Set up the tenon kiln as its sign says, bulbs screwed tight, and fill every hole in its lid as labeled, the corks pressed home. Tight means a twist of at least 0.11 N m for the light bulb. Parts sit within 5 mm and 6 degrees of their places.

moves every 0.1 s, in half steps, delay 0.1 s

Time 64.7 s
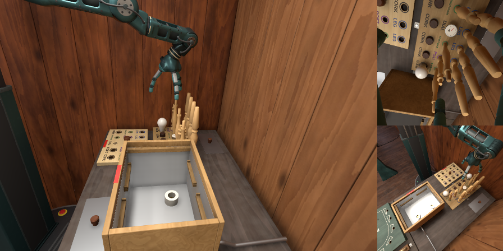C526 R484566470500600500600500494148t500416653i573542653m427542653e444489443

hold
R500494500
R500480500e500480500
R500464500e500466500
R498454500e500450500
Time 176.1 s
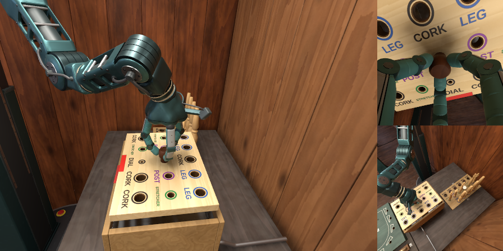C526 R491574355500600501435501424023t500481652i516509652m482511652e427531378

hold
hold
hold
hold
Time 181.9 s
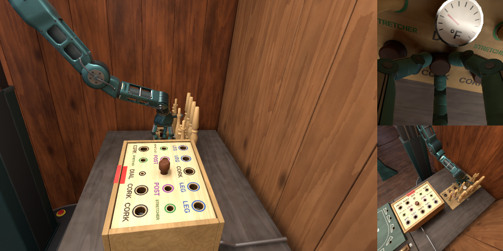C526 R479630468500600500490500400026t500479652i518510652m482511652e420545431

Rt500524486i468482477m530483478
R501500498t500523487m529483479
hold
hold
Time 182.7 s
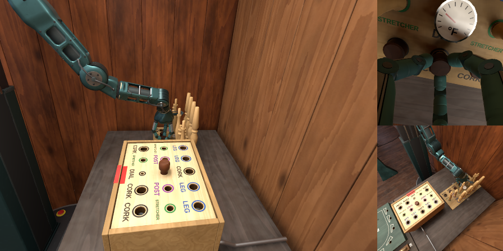C526 R478624467500600500490500400023t500480651i517510652m483510651e417547429

R474436463500504496500t500524486i467481475m531482477
R469428444498508495500t500527483i464479471m535481473
R469424427498512495500t500530481i461477467m538479469
R474424416499514497500t500531479i459477464m539478466
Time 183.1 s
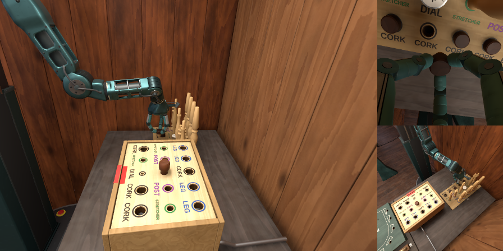C526 R473609456505600499485500401023t500481651i517510652m483510651e403554423

R485432405500518500500t500531480m539478466
R494438398501524503500m539478466
R500442394500528504500
R502444395500528504500
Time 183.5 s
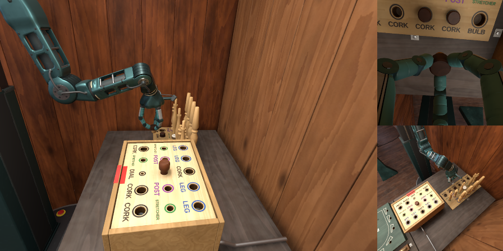C526 R470594435504600500468501405023t500481651i517510652m483510651e399556416

R505444394500528504500
R503444393500528504500
R505444394501528503500
R505448394499528502500
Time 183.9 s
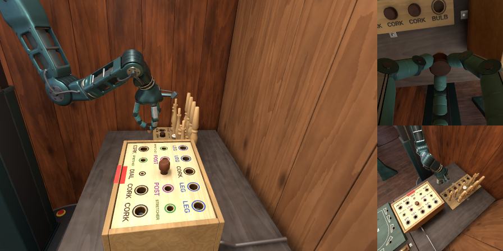C526 R471582412502600501449501414023t500481651i517510652m483510651e403554409

R504458391498528504500
R503472393498528504500
R504490406499524502500
R503506424499518502500t500529482i461478468m537480469
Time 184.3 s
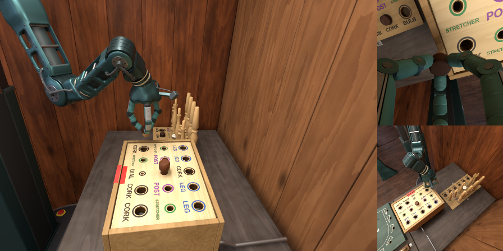C526 R472576389500600501433501426023t500481651i517510652m483510651e408551400

R503518451499512502500t500524487i467481476m532483477
R501522477498506499500t500522488i469483478m530484479
R499516491i469483478m530484479
Ri469483478m530484479
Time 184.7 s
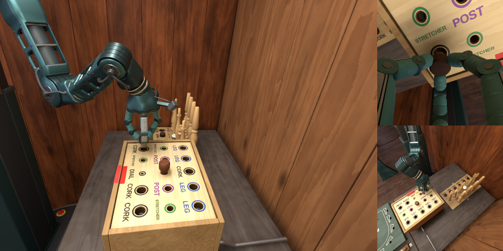C526 R472580382500600500429500430023t500480651i517510652m483510651e407551398

Ri468483478m530484479
Ri468483478m530484479
R501500503i468483478m530484479
R501506503i468483478m530484479
R501510503i468483478m530485479
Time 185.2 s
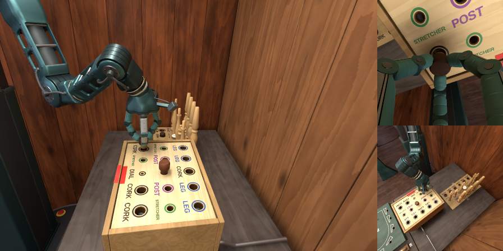C526 R472580382500600500429500430023t500480651i517510652m483510651e407551398

R502514501i468483478m530485479
R502516501i468483478m530485479
R500518500i468483478m530485479
R500518500i468483478m531485479
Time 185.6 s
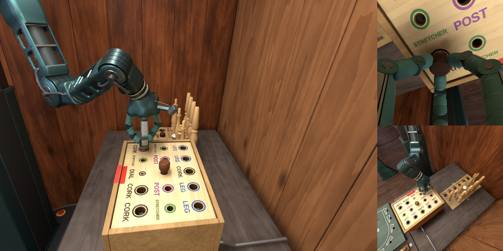C526 R472583382500600500429500430023t500481651i517510652m483510651e406552399

R500522500i468483478m531485479
R500522500i468483478m531485479
R500524500t500524487i467482476m532484477
R500530500t500527484i463480472m536482473
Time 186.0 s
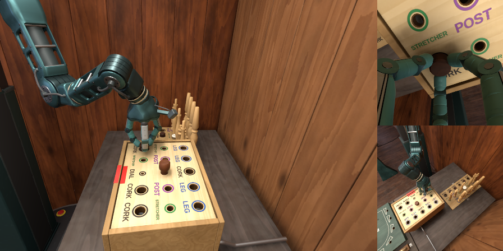C526 R472586382501600500429501430023t500481651i517510652m483510651e405552399

R500532500t500530481i461477467m537479469
R500534500t500531479i460477464m538478467
Rt500531480i460477465
Rm538478468
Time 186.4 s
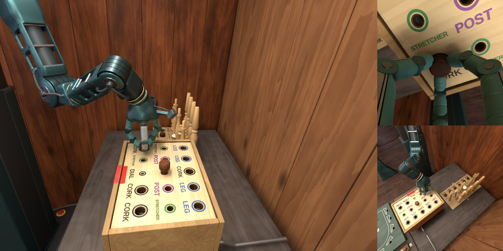C526 R472586382502600499429501430022t500481650i517510651m483510650e405552399

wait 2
R500520500
R500510500
R500502500
R500496500
R500496500
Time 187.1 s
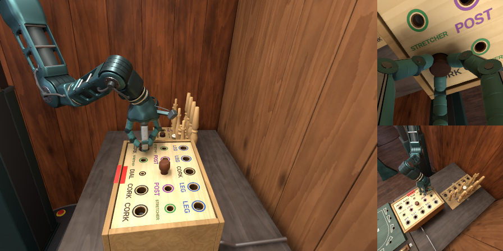C526 R472586382500600500429500430022t500481650i517510651m483510650e405552399

R500496500t500529482i462478468m537479470
hold
Rt500531480i460477465m539478467
hold
R500494500
hold
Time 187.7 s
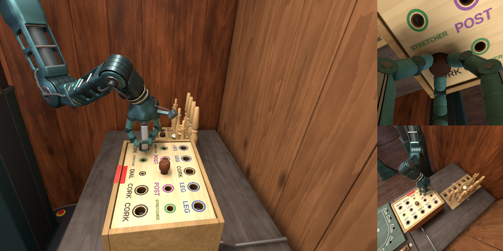C526 R472585382500600500429500430022t500481650i517510651m483510651e405552399

R500494500
hold
hold
hold
R500488500
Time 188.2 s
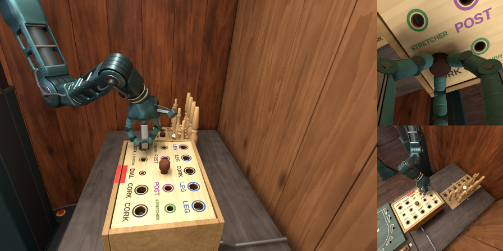C526 R472585382500600500429500430022t500481650i517510651m483510651e405552399

R500476500
R499472502
R499476502
R499484502
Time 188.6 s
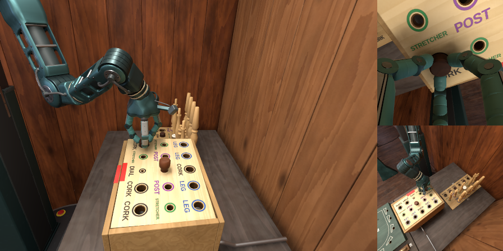C526 R472581382500600500429500430023t500481650i517510652m483510651e407551398

hold
R498494499
Ri459476463
hold
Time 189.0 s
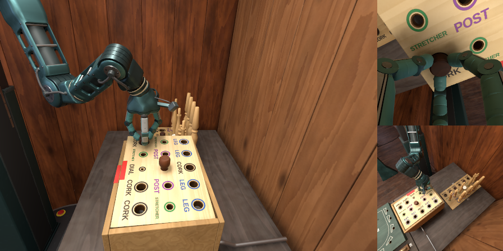C526 R472579382500600500429500430023t500481650i517510652m483510651e407551398

R500500500
R500506500
R498512499
R498516499
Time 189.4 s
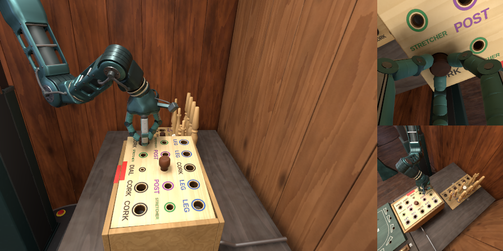C526 R472581382500600500429500430023t500481650i517510652m483510651e407551398

R500516500
R500516500
R500518500
R500520500
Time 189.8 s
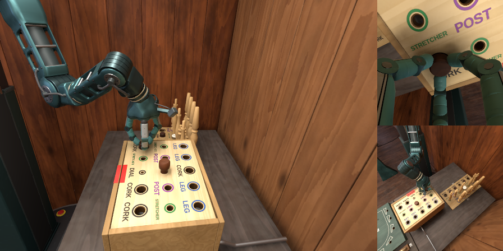C526 R472585382500600500429500430023t500481650i517510652m483510651e405552399

R500522500
R498524499
R498530499
R501534498i460477465
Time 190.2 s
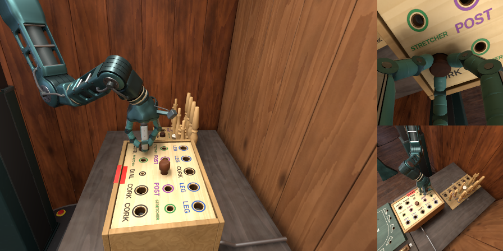C526 R472586382502600499429501430022t500481650i517510651m483510650e405552399

hold
R499534497
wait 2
R499522497
R499510497
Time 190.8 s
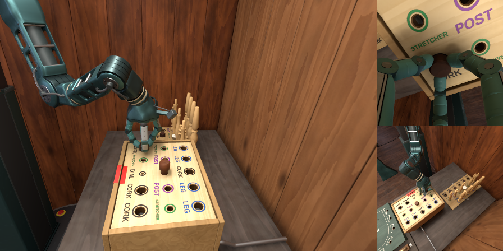C526 R472586382502600499429501429022t500481650i517510651m483510650e405552399

R501502498
R498494499
R498494499
hold
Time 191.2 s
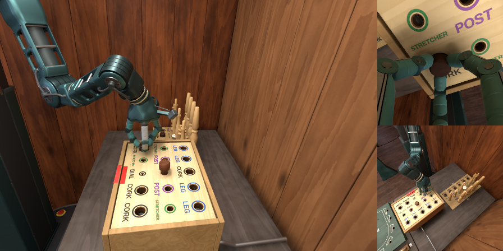C526 R472586382500600500429500430022t500481650i517510651m482510651e405552399

hold
R500494500
R500492500
hold
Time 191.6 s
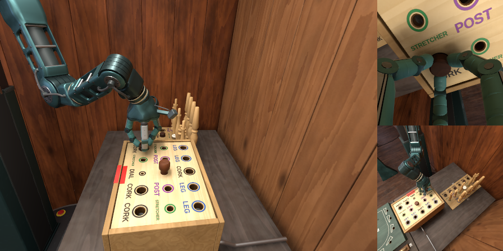C526 R472585382500600500429500430022t500481650i517510651m483510651e405552399

hold
hold
R500488500
R500478500
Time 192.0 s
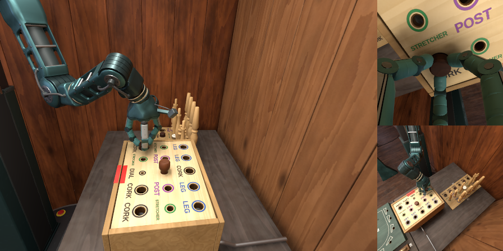C526 R472584382500600500429500430022t500481650i517510651m483510651e406552398

R500474500
R498476499
R499484502
R499492502
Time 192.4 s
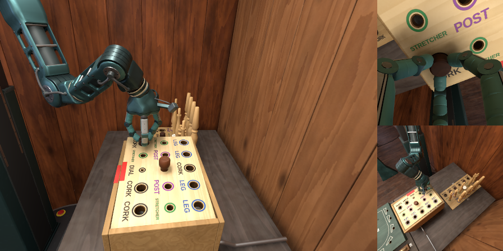C526 R472580382500600500429500430023t500481650i517510652m483510651e407551398

Rt500530481i459476463
hold
hold
R497502501
R497506501496500500500
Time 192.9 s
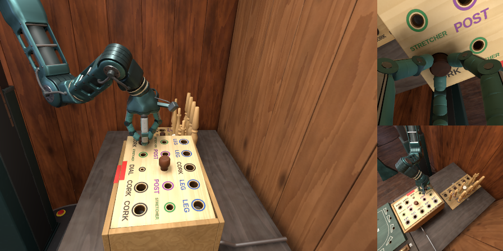C526 R472580382500600500429500430023t500481650i517510652m483510651e407551398

R497512501
R500516500
R500518500
R499520497
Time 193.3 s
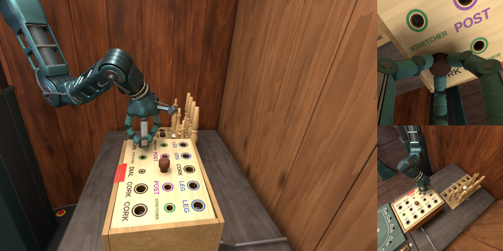C526 R472584382500600499429499430023t500481650i517510652m483510651e406552399

R499522497
R500522500
R500524500
R500532500
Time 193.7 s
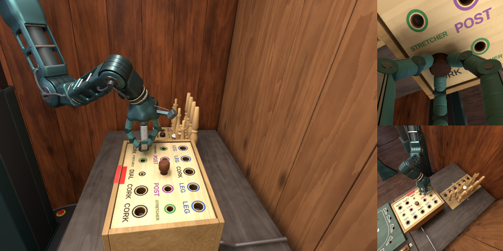C526 R472586382501600498429499430022t500481650i517510651m482510650e405552399

R500536500t500531481i460477465m539478468
R500538500
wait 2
R500524500
R500510500
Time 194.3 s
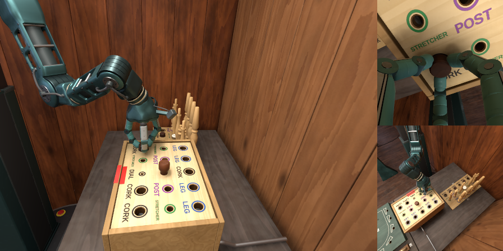C526 R472586382502600498429500430022t500481650i517510651m483510650e405552399

R500502500
R500494500
hold
hold
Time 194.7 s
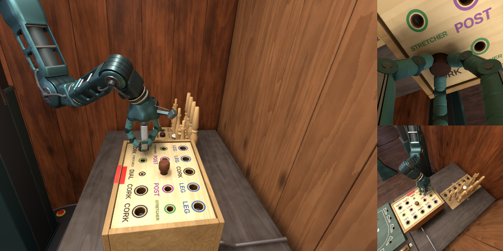C526 R472586382500600498429499430023t500481650i517510651m482510651e405552399

hold
R500494500
R500492500
hold
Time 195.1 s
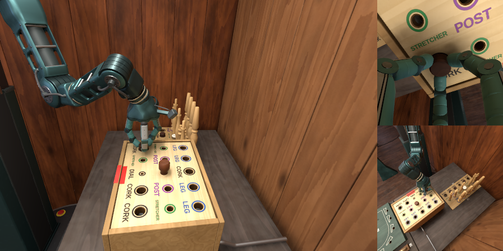C526 R472585382500600498429499430023t500481650i517510652m482510651e405552399

hold
hold
R500488500
R500478500
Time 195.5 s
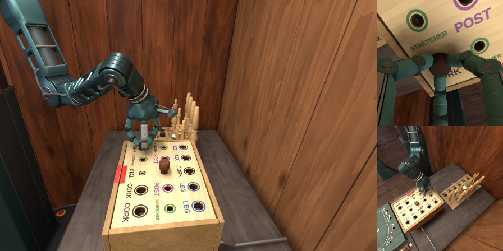C526 R472584382500600499429499430023t500481650i517510652m482510651e406552399

R500474500
R497476501
R497484501
hold
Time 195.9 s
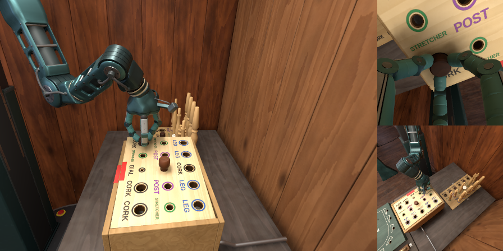C526 R472580382500600499429499430023t500481650i517510652m483510651e407551398

Ri459476463m539478467
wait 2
R500500500
R500502500
R500506500
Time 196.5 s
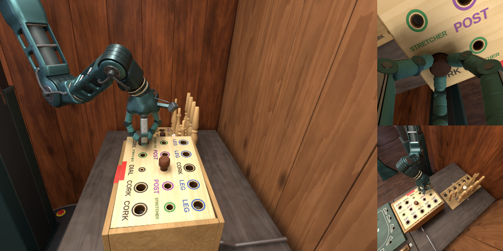C526 R472580382500600499429499430023t500481650i517510652m483510651e407551398

R500508500
R500512500
R498512499
R498512499
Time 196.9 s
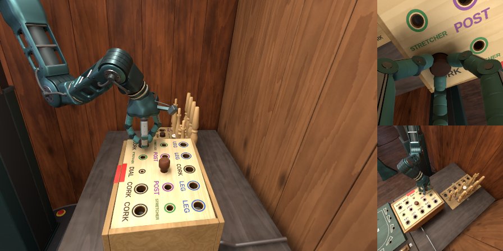C526 R472583382500600499429499430023t500481650i517510652m483510651e406552399

R500512500
R499510502503500499500
R499508502
hold
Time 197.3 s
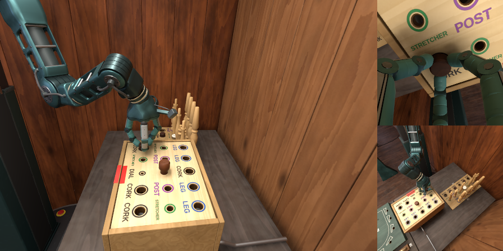C526 R472586382500600500429500430023t500481650i517510652m483510651e405552399

hold
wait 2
R500504500t500524486i467481475m531482477
Rt500509496i487493494m512493494
Rt500499500i500500501m500500501
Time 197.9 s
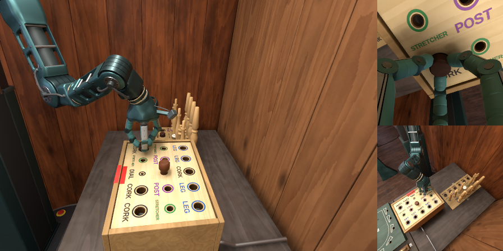C526 R472586382501600499429500430023t500480651i517510652m482510651e405552399

R500500500t500499500i501500500m499500500
R500486500t500499500i501501500m499501500
R499472502t500499499i501501499m499501499
R498464514t500495500i504502499m497502500
